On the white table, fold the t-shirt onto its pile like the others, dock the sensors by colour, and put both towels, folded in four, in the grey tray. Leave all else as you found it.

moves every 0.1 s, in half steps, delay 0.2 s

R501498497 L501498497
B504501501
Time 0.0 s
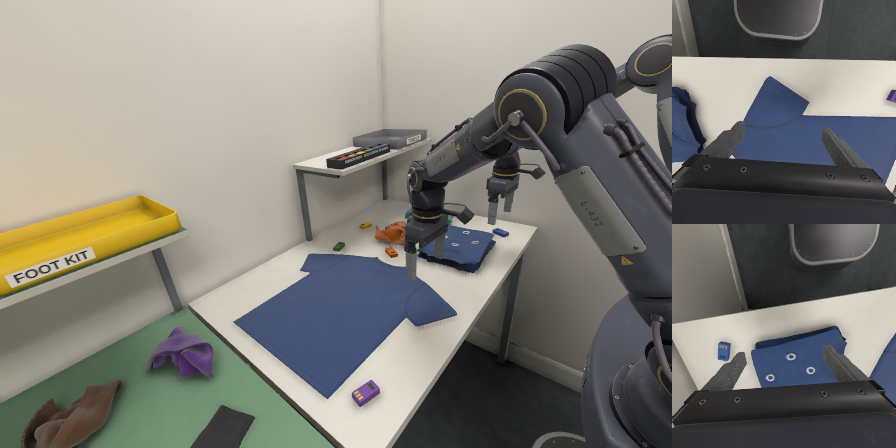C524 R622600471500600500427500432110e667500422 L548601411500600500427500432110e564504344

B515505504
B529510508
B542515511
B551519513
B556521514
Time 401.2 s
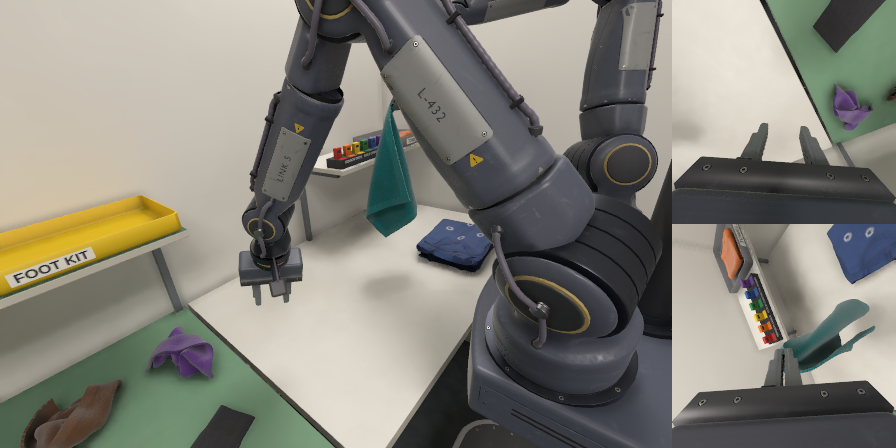C524 R537510454475571566525571434003e630459414 L461592381477592531404484477044e510473336

R486506514500524500500 L528494558513498512500
R484506514501526502500 L531492559515498511500
R484506514501526502500 L534490558517496511500
R484506514500524500500 L538486561517498511500
R486506514500524500500 L542484561519498510500
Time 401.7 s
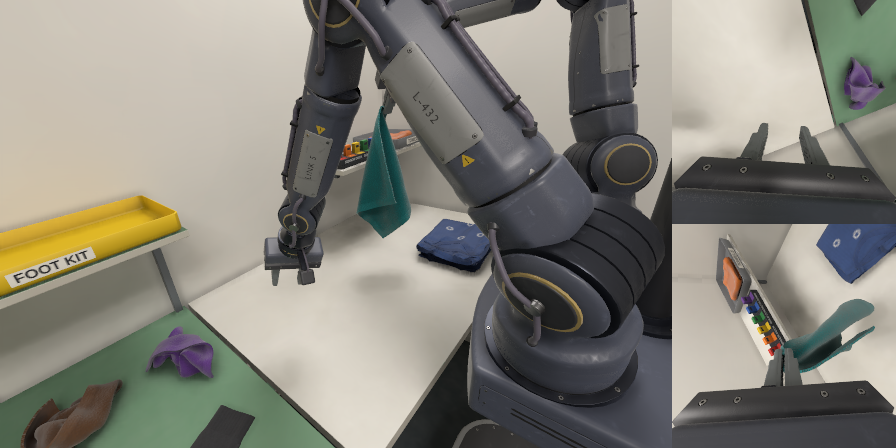C524 R532512459490571570509571430003e616460415 L468591396467585541407478472044e511474340

R486506514502524499500 L546482560521498509500
R486506514503524501500 L549482556521500509500e488510502
R484506514501524502500 L550480554522500509500
R483506513501524502500 L554476553524500506500
R483506513500524500500 L555476550523502504500
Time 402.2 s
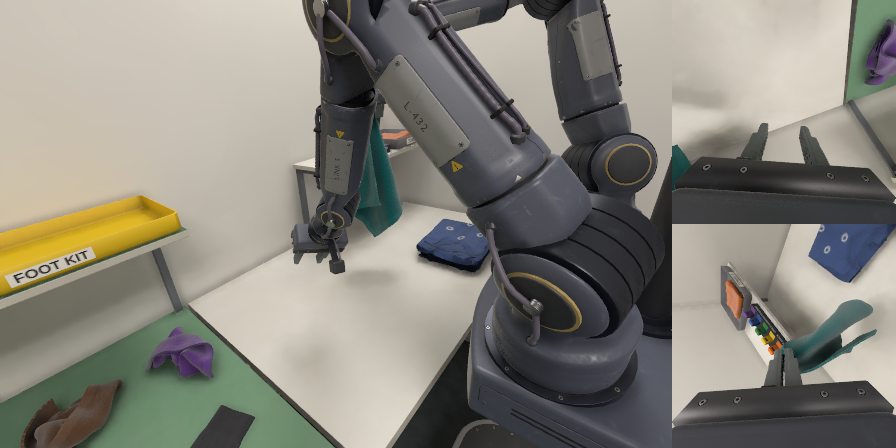C524 R528514463505570571494571430003e603462415 L479587412460574554409475466044e510475342

R487504511500522500500 L556474547523502504500
R489504511500520500500 L561474543525502504500
R494502507501514502500 L561472539524504502500
R497500503501508502500 L559474533523504500500
R501498502500504500500 L559472531523504498500
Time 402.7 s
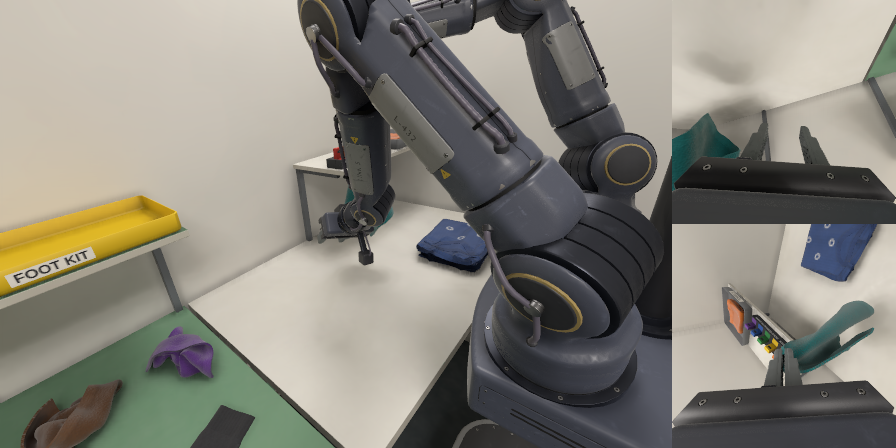C524 R524515466518571569482571432003e591466416 L494581424459559569409480463044e509478345

L560474529521504499500
L556474524521504499500
L555474520520506497497e493514515
L551476515518506497500e492514512
L548478514518506497500
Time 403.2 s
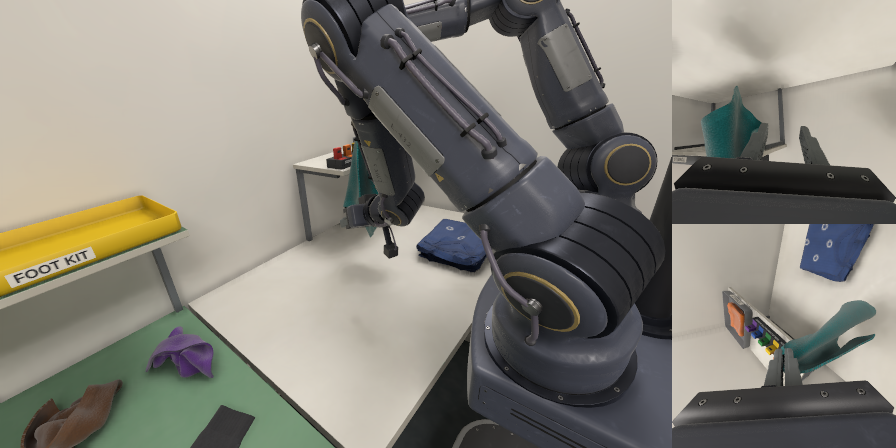C524 R524515466519571568481571432003e590467416 L508574431462546581408489463044e509480349

L547480512516504496500
L542480510514504497500
L537482508514504497500
L532484505511504496500
L529486502509504497500
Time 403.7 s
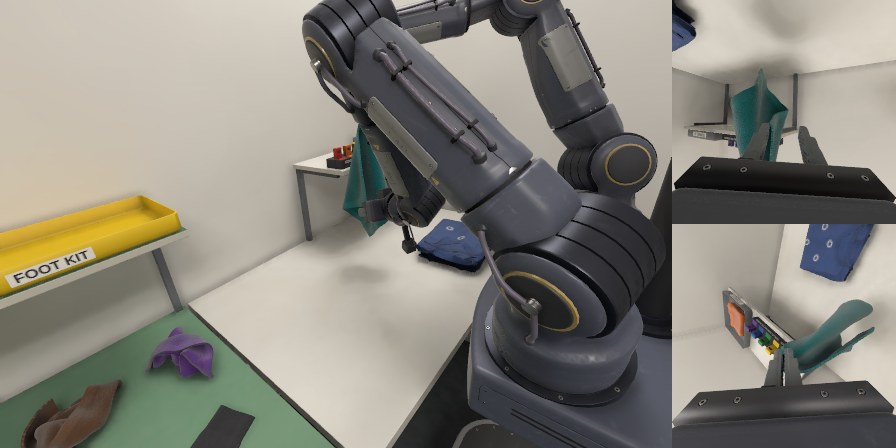C524 R524515466519571568481571432003e590467416 L519569434467535588406496466041e509482353

L526488501507504497500
L515492501
hold
hold
hold
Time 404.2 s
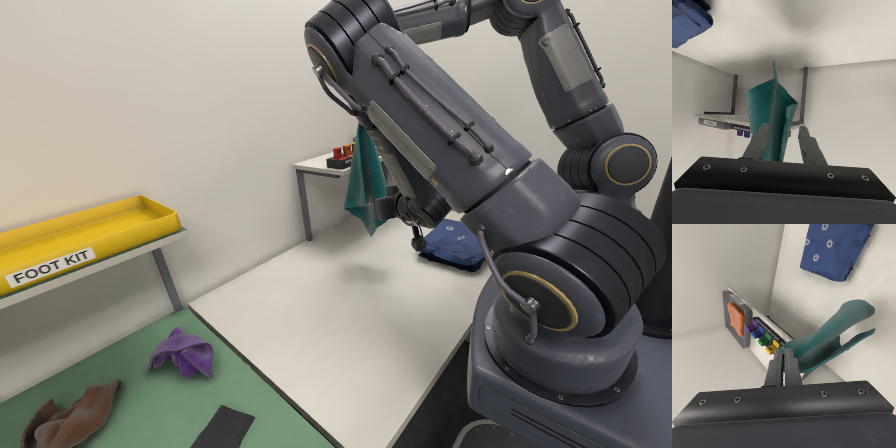C524 R524515466519571568481571432003e590467416 L524567435469531590405500468041e509483354

hold
hold
hold
L502498499502500499500
hold
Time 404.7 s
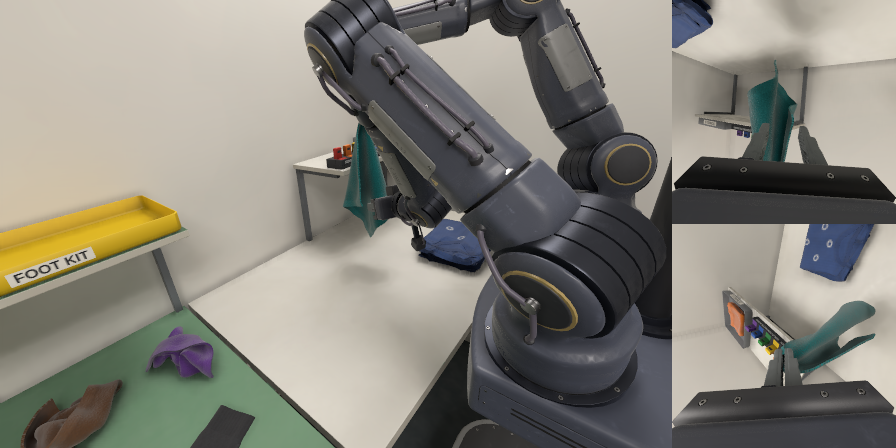C524 R524515466519571568481571432003e590467416 L524567435469531590405500468041e509483354

hold
hold
hold
L501500497
hold
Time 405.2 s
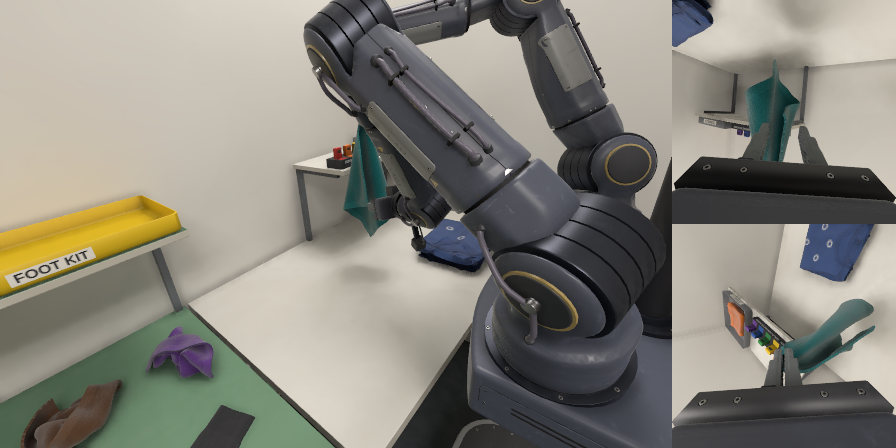C524 R524515466519571568481571432003e590467416 L524567435470531590405500468041e509483354

hold
hold
L502498499
hold
hold
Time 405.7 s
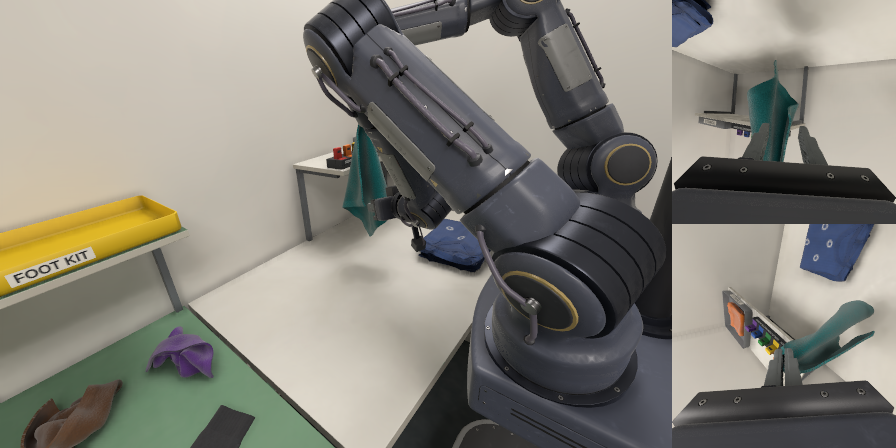C524 R524515466519571568481571432003e590467416 L524567435470531590405500468041e509483354

hold
hold
hold
hold
hold
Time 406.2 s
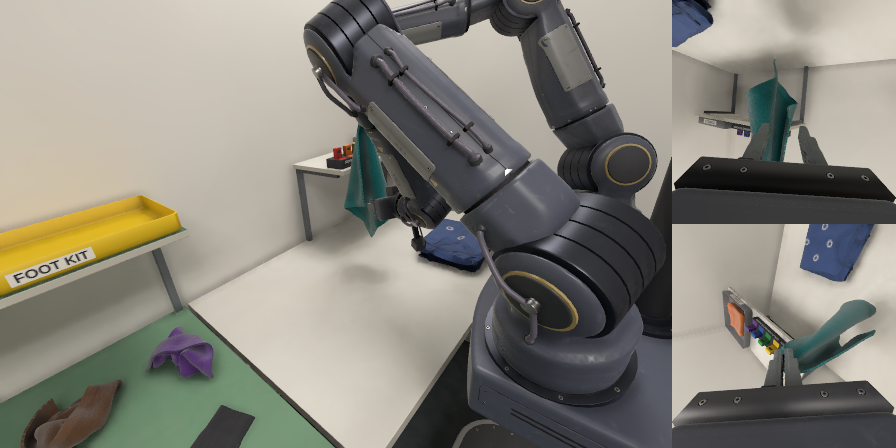C524 R524515466519571568481571432003e590467416 L524567435470531590405500468041e509483354

hold
hold
hold
hold
hold
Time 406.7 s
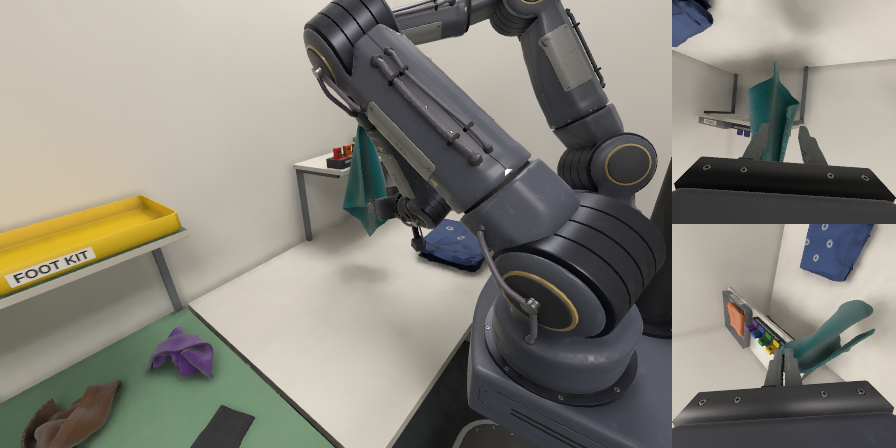C524 R524515466519571568481571432003e590467416 L524567435470531590405500468041e509483354

hold
hold
hold
hold
hold
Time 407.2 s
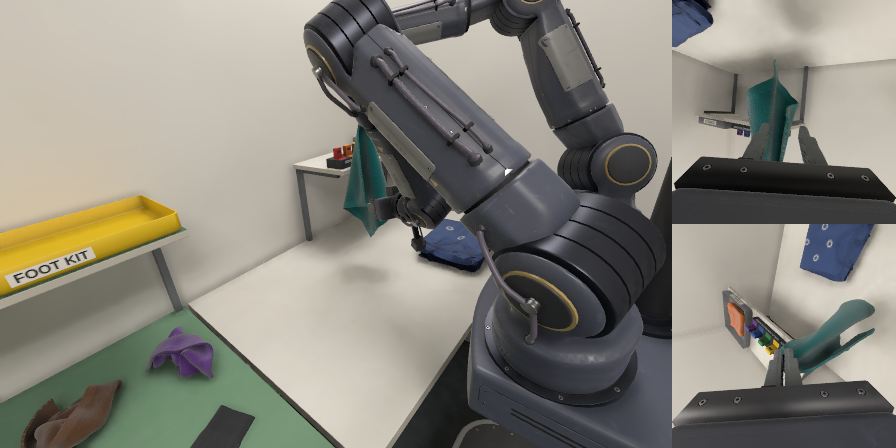C524 R524515466519571568481571432003e590467416 L524567435470531590405500468041e509483354

hold
hold
hold
hold
hold
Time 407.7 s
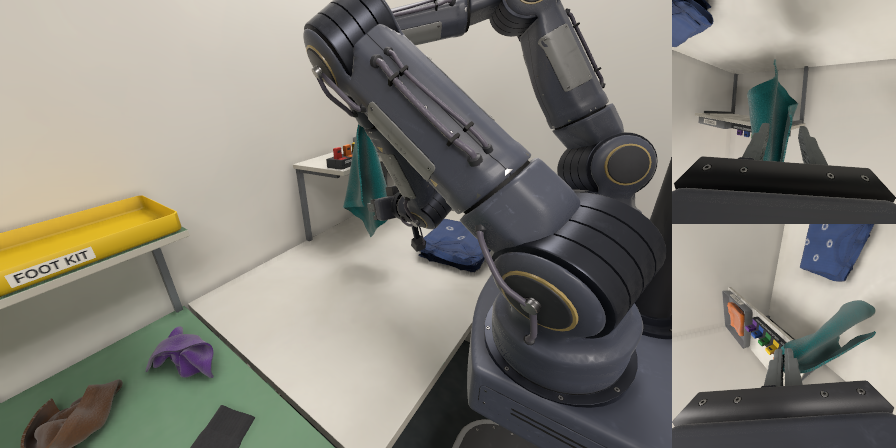C524 R524515466519571568481571432003e590467416 L524567435470531590405500468041e509483354

hold
hold
hold
hold
hold
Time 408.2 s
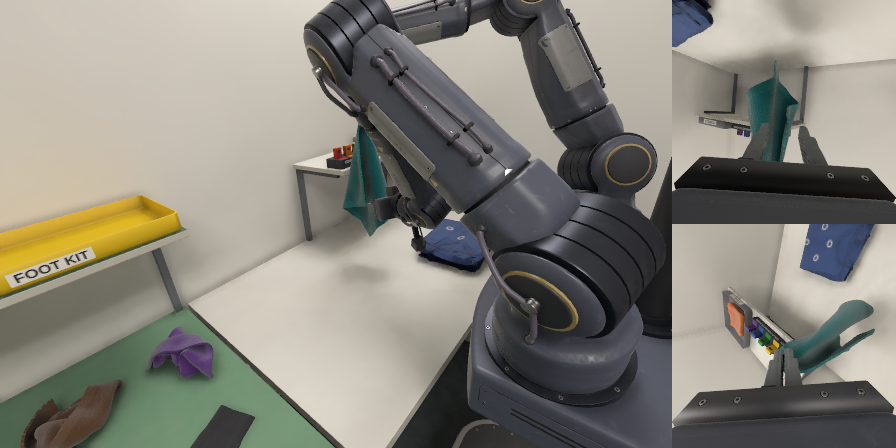C524 R524515466519571568481571432003e590467416 L524567435470531590405500468041e509483354

hold
hold
hold
hold
hold
hold
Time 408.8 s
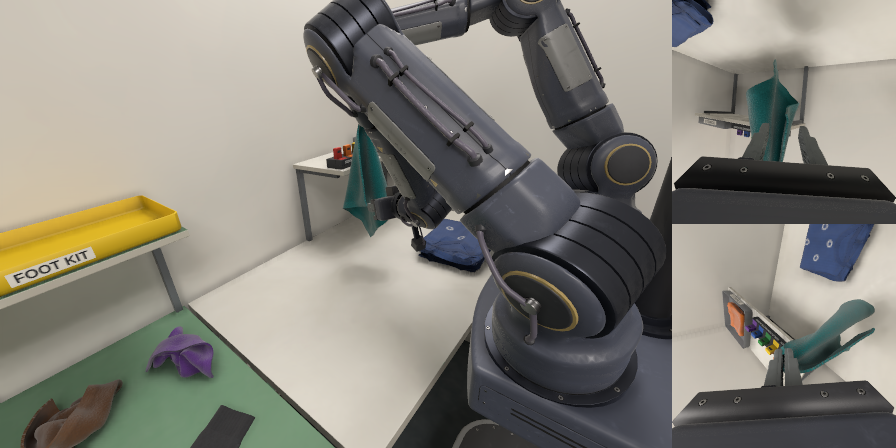C524 R524515466519571568481571432003e590467416 L524567435470531590405500468041e509483354

hold
hold
hold
hold
hold
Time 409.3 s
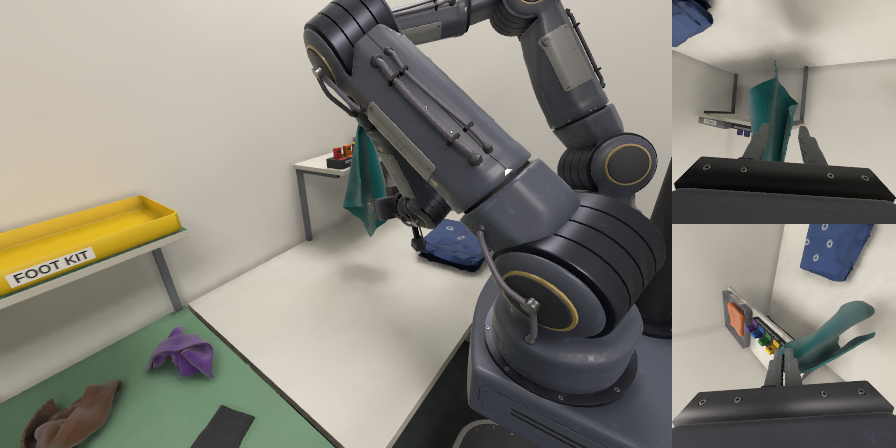C524 R524515466519571568481571432003e590467416 L524567435470531590405500468041e509483354

hold
L498498505
L494498513500500500497
L488500524
L481502535
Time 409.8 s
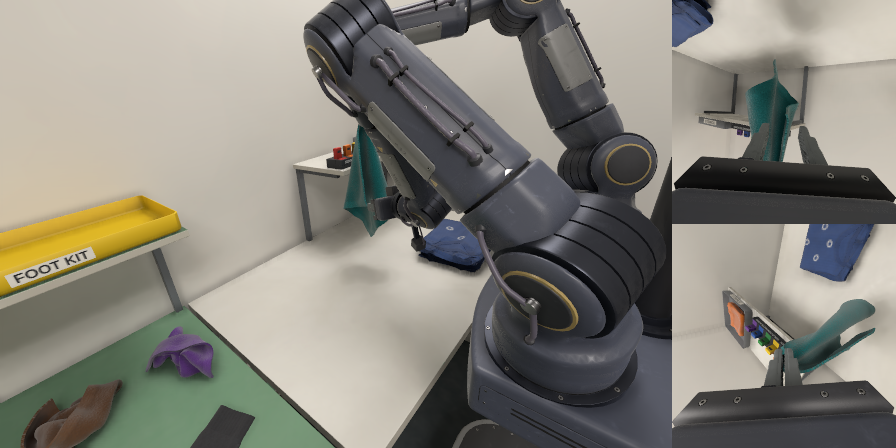C524 R524515466519571568481571432003e590467416 L523567436470531590405500468041e509483354

L479502542
L479504546501500502494
L483506545
L483508545500500500500
L484510542
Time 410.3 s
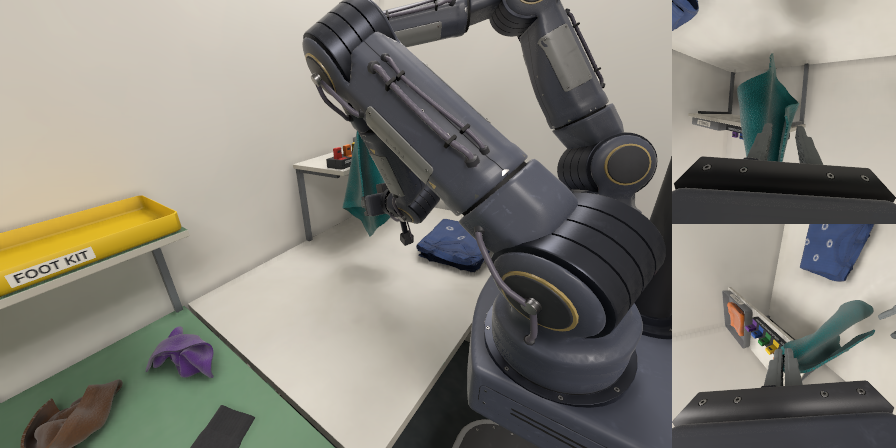C524 R524515466519571568481571432003e590467416 L518568446469530590405500468033e508487358

L485512540500500500497
L492510529
L496504518
L499502509
hold
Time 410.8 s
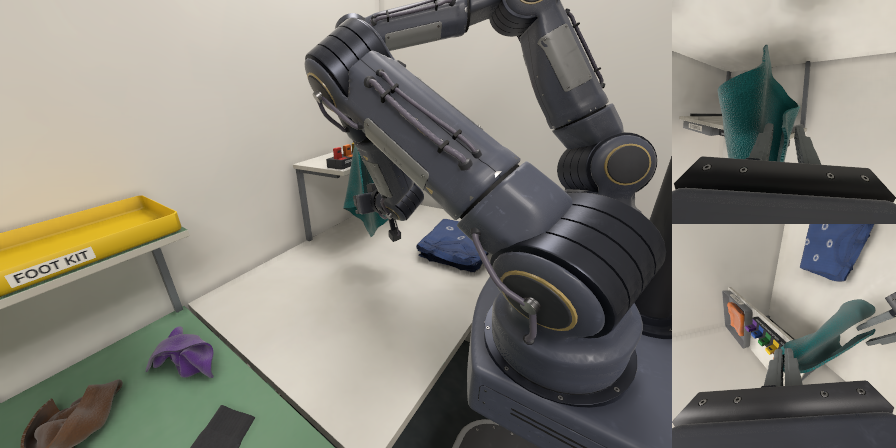C524 R524515466519571568481571432003e590467416 L514571456469531590405500468030e508491362

hold
L501498497500500500470
hold
hold
hold
hold
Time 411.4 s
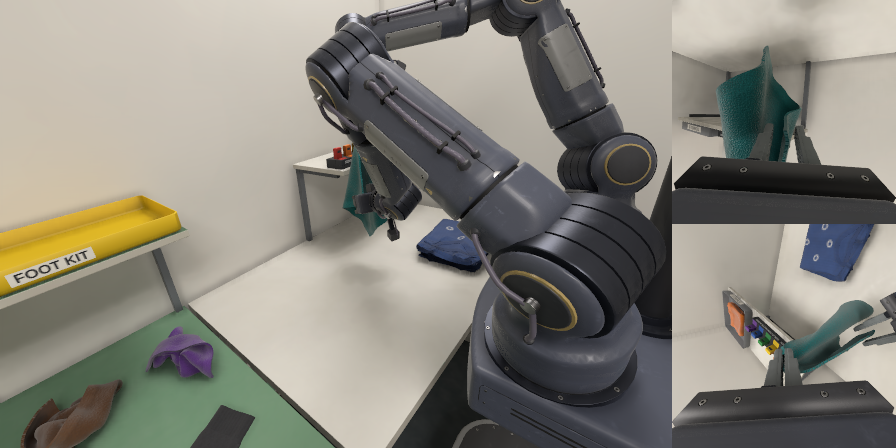C524 R524515466519571568481571432003e590467416 L514571457469531590405500468029e508491362

hold
hold
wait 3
L499498498498502501500
R501500497498496501500 L497496497495504504500
R499500498494492502500 L494496496493506505500
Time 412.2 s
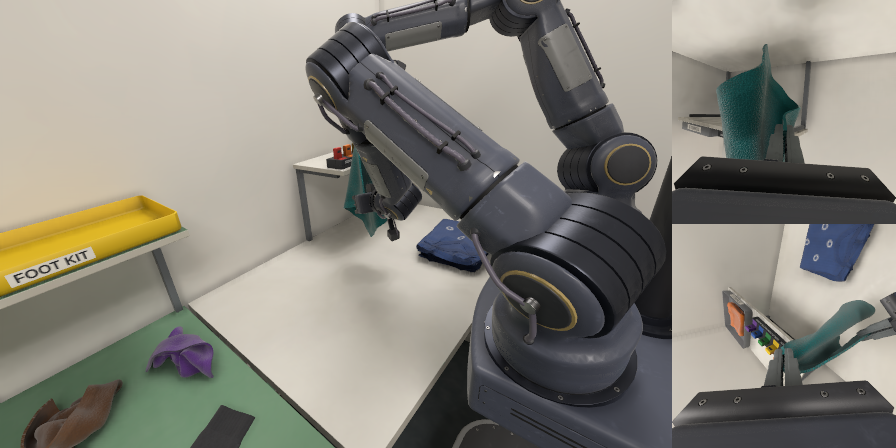C524 R524515466519571568481571432003e590467416 L514571457470531590405500468003e508491362

R499500498493488505500 L496496495493506505500
R499502498493486505500 L495498493494508507500
R497504497491482503500 L495498493492508507500
R495506498491482503500 L493498492488510509500
R497508497491482503500 L493498494488510509500
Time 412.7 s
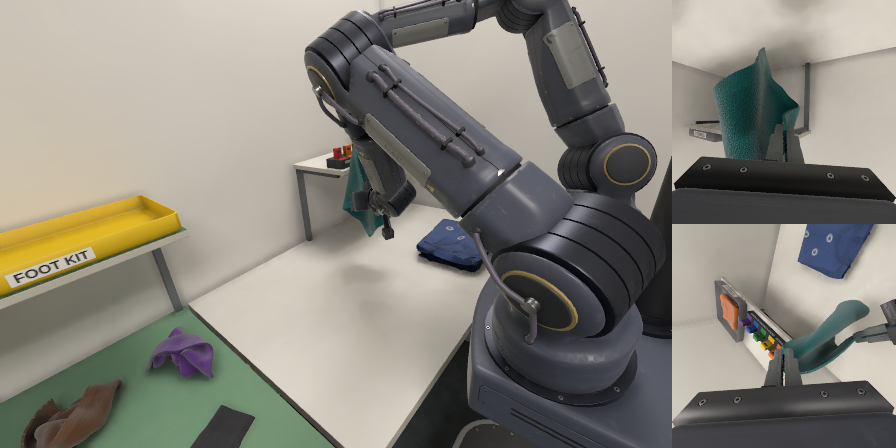C524 R523516466510575566487566426003e595465417 L512570456473535590404493474003e508488359

R496508495489480504500 L491496493488512509500
R496508495489480504500 L490498491487512511500
R497510497491482503500 L485498489485514512500
R495510498491482503500 L487498488485514512500
R495512498489482504500 L482496485483514513500
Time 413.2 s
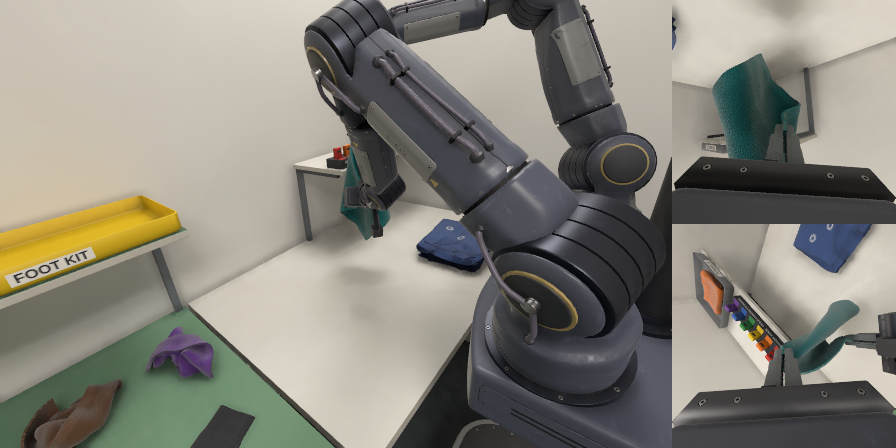C524 R522519466497580560498560420003e601464420 L510570454479543588403483486003e509484355

R495512498489480504500 L484496485483516513500
R497514497491480503500 L481496484483516513500
R496514495491482503500 L477498479481516513500
R497514497491482503500 L475496477481516513500
R497514497491482503500 L474496476481516513500
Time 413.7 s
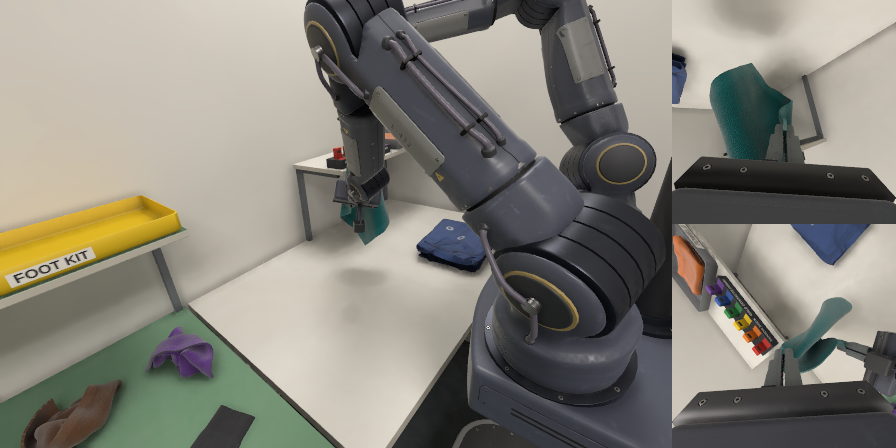C524 R520523465485585551511552415003e606464422 L504570450485554583404471502003e510479349

R495514498491480503500 L471494474480516514500
R494514496491480503500 L471492473479518512500
R496514495491482503500 L468492471479518512500
R496516495489482504500 L465492468479516512500
R494518496488482502500 L465490468481516511500
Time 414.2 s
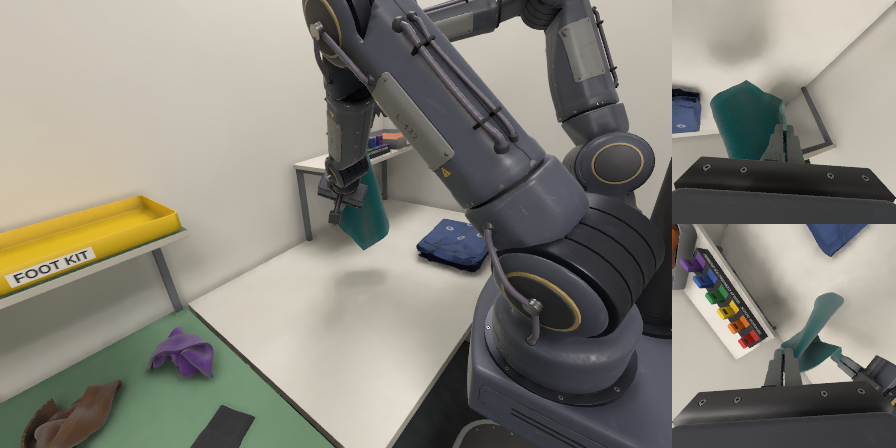C524 R519527465475588540524546414003e609465425 L496569443490567573410463523003e510476343

R494520496490480502500 L465490468481516511500
R491522493491480503500 L462488467480514510500
R493524492491482503500 L461488465478514510500
R493526492491482503500 L464486466479514508500
R491530493491482503500 L462486467479514508500
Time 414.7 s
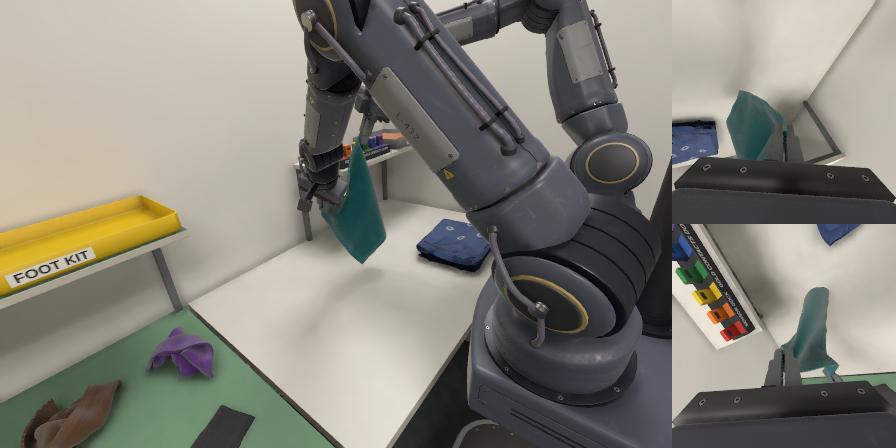C524 R517532464467590527537539415003e611466428 L487566435493579561418460541003e508475337

R488532492491480503500 L462486467481512507500
R488534492491480503500 L465486468481512507500e499500498
R488536490491480503500 L465484470483512506500
R489536489491482503500 L469484473484510504500
R487538488489482504500 L468486471484510504500
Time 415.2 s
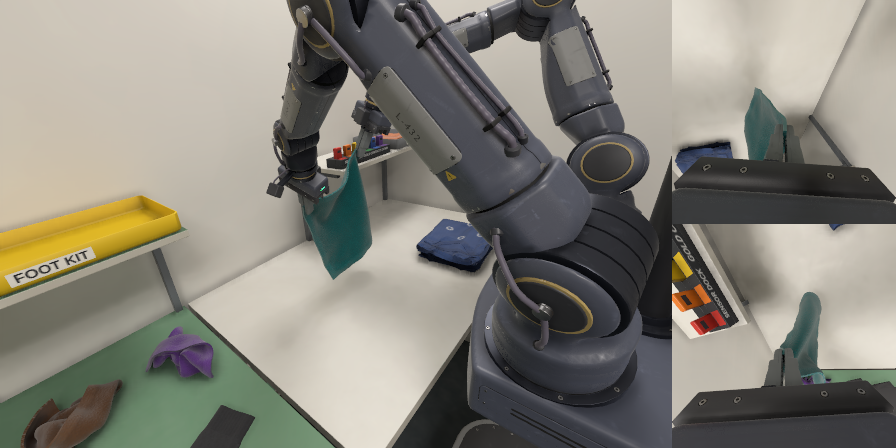C524 R513541462461591514549533420003e610469434 L477563427494588548426464556003e508475335

R485540489489482504500 L473486474484508504500
R486542490491482503500 L475488477486508503500
R488542490491482503500 L478488481488506502500
R488538490491482503500 L478490482490506502500
R489534489493484503500 L482488485490506502500
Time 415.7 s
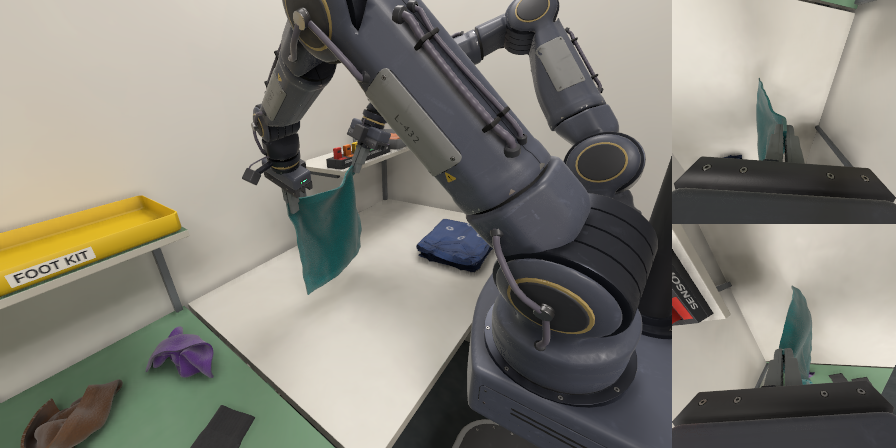C524 R509552460457590499561528426003e607475441 L469560421494593537431470566003e506476335

R493524492494488502500 L484492487490504502500
R496512495 L490494491492504501500
R499504498 L495496493
R501500497500498500500
hold
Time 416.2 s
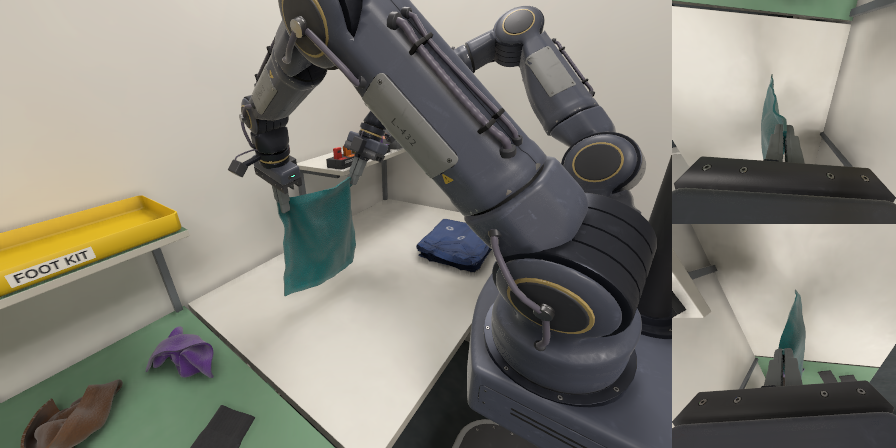C524 R507558459456590491566526430003e605479445 L466558419495595530433474570003e506477336

L502498499
hold
hold
hold
hold
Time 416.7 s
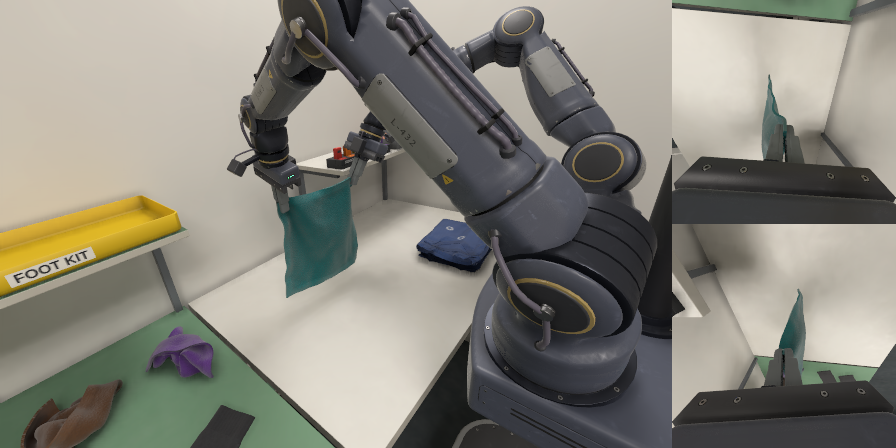C524 R507558459456590491567526430003e605479445 L465558419495595530433474570003e506477336

hold
hold
hold
hold
hold
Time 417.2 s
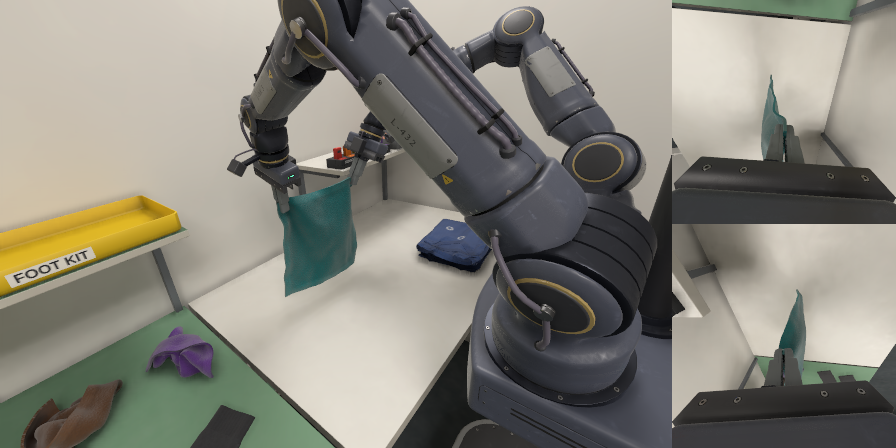C524 R507558459456590491567526430003e605479445 L465558419495595530433474570003e506477336

hold
hold
hold
hold
hold
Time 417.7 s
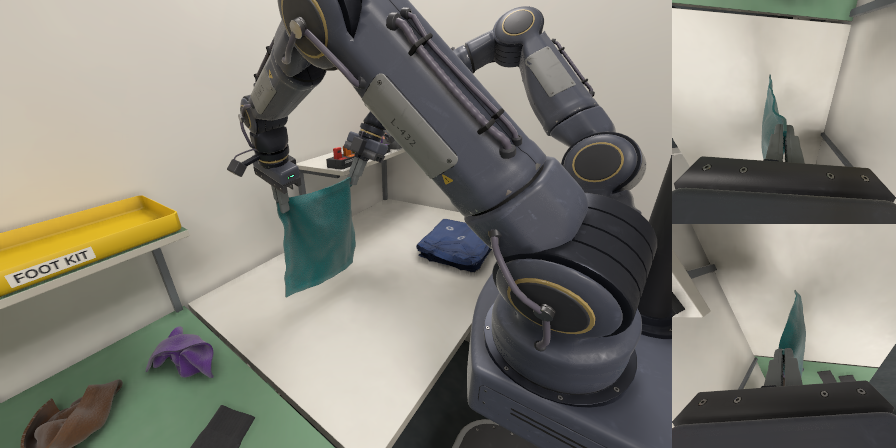C524 R507558459456590491567526430003e605479445 L465558419495595530433474570003e506477336

hold
hold
hold
hold
hold
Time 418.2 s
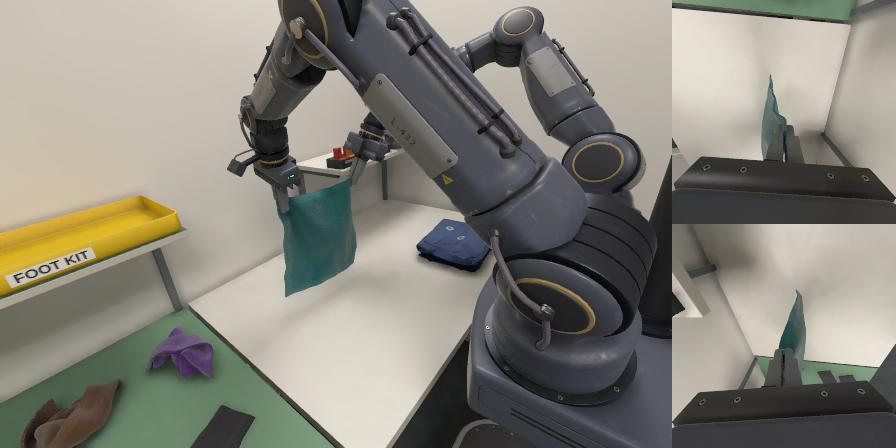C524 R507558459456590491567526430003e605479445 L465558419495595530433474570003e506477336

hold
hold
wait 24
R497500503 L495500504
R491502510 L489502511
R484508519 L481508518
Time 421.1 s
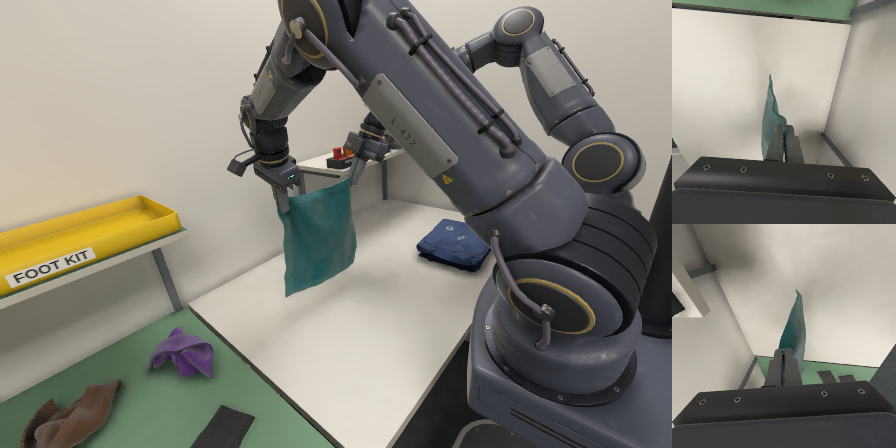C524 R507558459456590491567526430003e605480446 L465558419495595530433474570003e505477336

R481516522 L479514518
R490526512 L487526511
R500534500 L500534500
R511542489 L510542488
R517546483 L516546481
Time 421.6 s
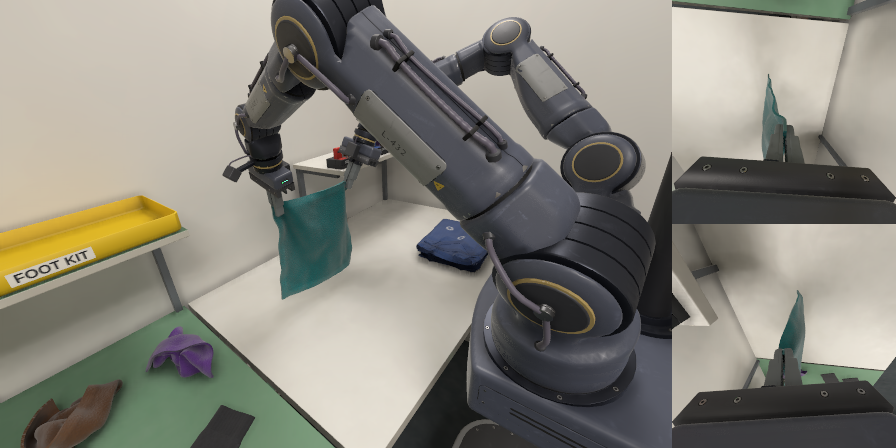C524 R504563463456590491567526430003e601484448 L461564422495595530433474570003e502481341

R521548482 L519548478
R522546479 L521546477
R523542476 L523542476
R524540474 L525538476
R526540473 L526540473
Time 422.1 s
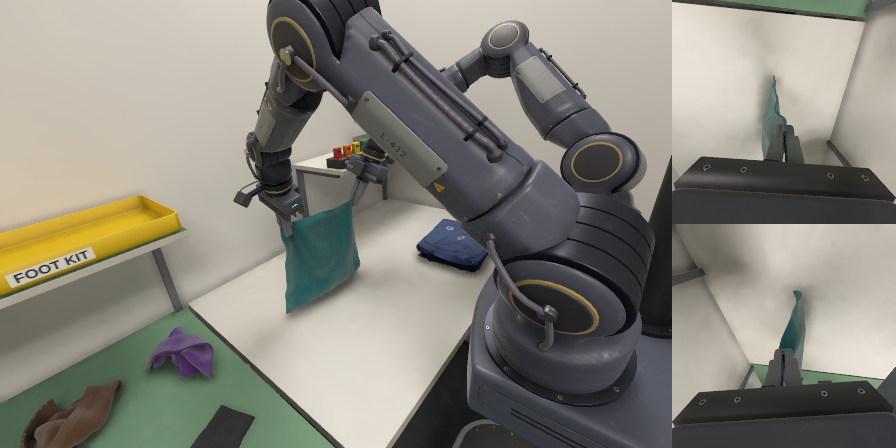C524 R508576458456589491567526430003e602485450 L466576418495595530433474570003e501481339

R526540473 L526540473
R526538473 L524538474499500498500
R526538471 L526538471
R526536471 L526538471
R527538471499500498500 L527538471
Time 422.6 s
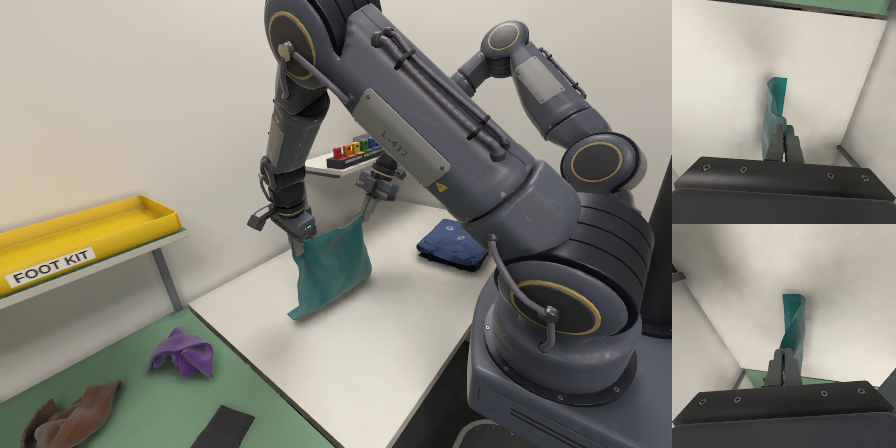C524 R515586451456589491567526430003e602485450 L472586411495595530433475570003e501481338

R528538472 L528536472
R527536471 L527536471
R527534471 L527536471497500499500
R529534470 L529534470
R529534470 L529534470
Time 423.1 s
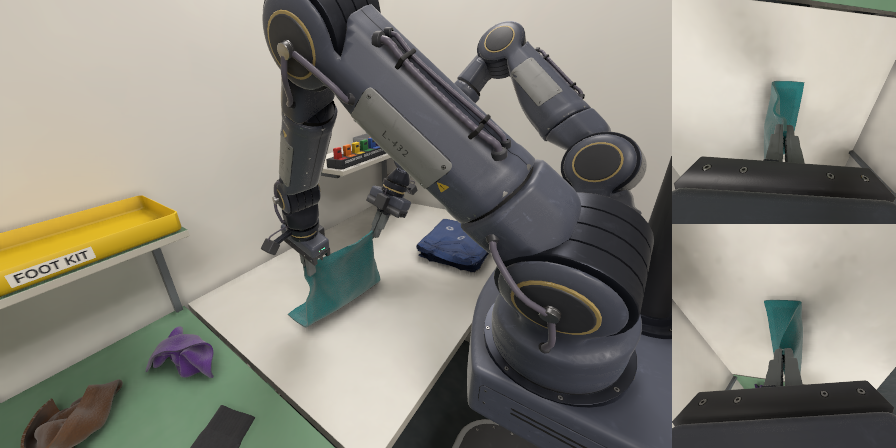C524 R522597444457590491567525430003e599485449 L480597403496595530433475570003e501481338

R529534470499498498500 L529534468
R529532470 L529532470
R530532467 L531532469
R530532467 L531532469
R529530470 L529530470
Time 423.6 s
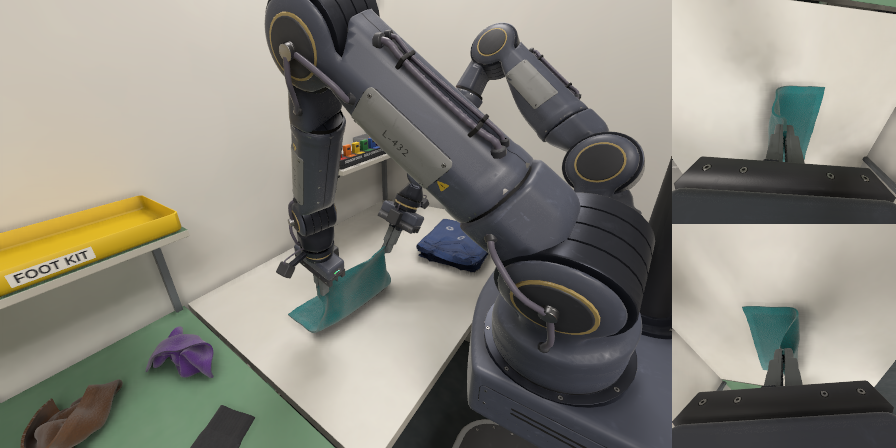C524 R529605437458590490567524430003e595485447 L486605396496595529433475570003e501482340

R529530470 L530528467
R530530467 L530528467
R532528465 L532528467
R532528465 L532528467
R532526467 L532528467
